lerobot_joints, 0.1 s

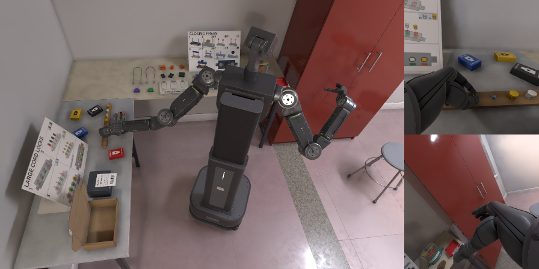R joints -29 34 72 128 90 -64 54, 345 -459 367, 66 68 -32, 71 -70 1, 81, tips 13 -10 103, 18 89 104, 3 90 105, -11 90 102, -24 88 86. L joints -48 26 83 44 80 -25 25, -166 786 27, 53 41 -74, 65 -76 5, 0, tips 13 -31 104, 13 -47 105, 6 -36 58, -8 -35 51, -18 -34 46. Torso joints 795. Base. Camera -1031 -50 1309, 63 15 -77, 30 -95 6
{"right_j1.pos": -29.4, "right_j2.pos": 34.1, "right_j3.pos": 71.5, "right_j4.pos": 127.6, "right_j5.pos": 90.5, "right_j6.pos": -63.9, "right_j7.pos": 54.4, "right_grip.pos": 100, "right_thumb_x.pos": 12.5, "right_thumb_y.pos": -10.4, "right_thumb_z.pos": 103.3, "right_index_x.pos": 17.8, "right_index_y.pos": 89.0, "right_index_z.pos": 104.3, "right_middle_x.pos": 3.3, "right_middle_y.pos": 89.6, "right_middle_z.pos": 105.3, "right_ring_x.pos": -10.6, "right_ring_y.pos": 89.9, "right_ring_z.pos": 102.2, "right_little_x.pos": -23.6, "right_little_y.pos": 87.9, "right_little_z.pos": 85.8, "left_j1.pos": -47.8, "left_j2.pos": 26.0, "left_j3.pos": 83.1, "left_j4.pos": 44.4, "left_j5.pos": 80.3, "left_j6.pos": -24.8, "left_j7.pos": 25.2, "left_grip.pos": 0, "left_thumb_x.pos": 12.6, "left_thumb_y.pos": -31.0, "left_thumb_z.pos": 103.6, "left_index_x.pos": 13.5, "left_index_y.pos": -47.5, "left_index_z.pos": 104.9, "left_middle_x.pos": 5.6, "left_middle_y.pos": -36.3, "left_middle_z.pos": 57.7, "left_ring_x.pos": -8.0, "left_ring_y.pos": -34.8, "left_ring_z.pos": 50.6, "left_little_x.pos": -17.9, "left_little_y.pos": -33.6, "left_little_z.pos": 46.1, "t1.pos": 795.5, "forward.pos": 0.0, "left.pos": 0.0, "turn_left.pos": 0.0}

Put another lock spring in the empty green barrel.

{"right_j1.pos": -29.3, "right_j2.pos": 34.0, "right_j3.pos": 71.5, "right_j4.pos": 127.6, "right_j5.pos": 90.5, "right_j6.pos": -63.9, "right_j7.pos": 54.3, "right_grip.pos": 100, "right_thumb_x.pos": 12.5, "right_thumb_y.pos": -10.3, "right_thumb_z.pos": 103.3, "right_index_x.pos": 17.8, "right_index_y.pos": 89.0, "right_index_z.pos": 104.3, "right_middle_x.pos": 3.3, "right_middle_y.pos": 89.6, "right_middle_z.pos": 105.3, "right_ring_x.pos": -10.6, "right_ring_y.pos": 89.9, "right_ring_z.pos": 102.2, "right_little_x.pos": -23.7, "right_little_y.pos": 87.8, "right_little_z.pos": 85.8, "left_j1.pos": -51.0, "left_j2.pos": 22.1, "left_j3.pos": 80.6, "left_j4.pos": 54.6, "left_j5.pos": 71.5, "left_j6.pos": -24.9, "left_j7.pos": 39.8, "left_grip.pos": 0, "left_thumb_x.pos": 12.8, "left_thumb_y.pos": -34.0, "left_thumb_z.pos": 102.7, "left_index_x.pos": 13.7, "left_index_y.pos": -44.5, "left_index_z.pos": 103.9, "left_middle_x.pos": 5.6, "left_middle_y.pos": -36.2, "left_middle_z.pos": 57.5, "left_ring_x.pos": -8.0, "left_ring_y.pos": -34.9, "left_ring_z.pos": 50.4, "left_little_x.pos": -17.7, "left_little_y.pos": -33.6, "left_little_z.pos": 46.1, "t1.pos": 795.5, "forward.pos": 0.0, "left.pos": 0.0, "turn_left.pos": 0.0}
